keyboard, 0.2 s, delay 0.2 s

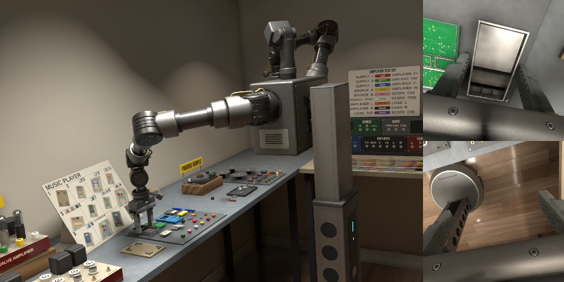R 340 187 2249, 0 100 0, 55 0 84, 110. L -323 599 1654, 0 100 0, -52 0 -85, 63. Base. Camera 623, -2 16 99, 100 9 0

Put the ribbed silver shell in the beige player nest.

L> x11
